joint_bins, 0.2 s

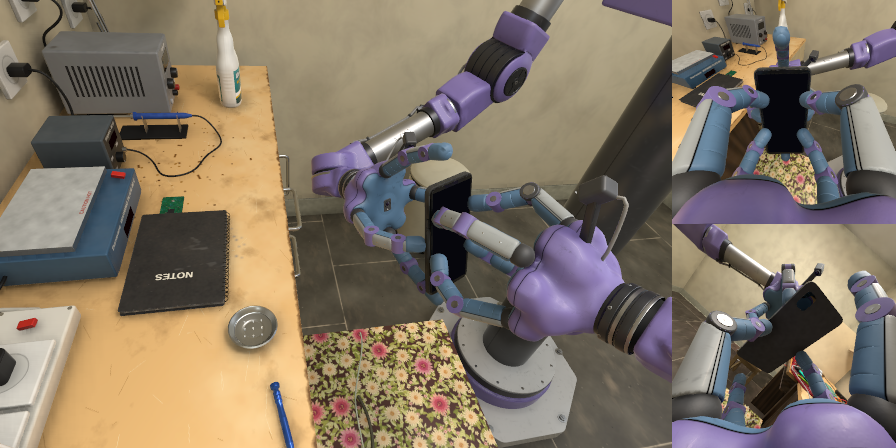R joints 17 2 56 147 -117 25, 554 -23 900, 1 96 28, 100 0 -3, 57, tips 0 -37 177, 115 0 177, 0 40 178, -115 0 177. L joints 13 1 88 112 -114 93, 554 11 924, 0 -95 -30, -71 -21 67, 67, tips 0 43 178, 42 0 178, 0 -43 177, -43 0 177. Camera 903 209 1264, -44 -58 -68, -84 54 8

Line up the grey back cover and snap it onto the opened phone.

128 128 128 128 128 128 54 128 128 128 128 128 128 128 128 128 128 128 128 128 128 128 128 128 128 59 128 123 127 121 128 126 128 135 126 135 129 126
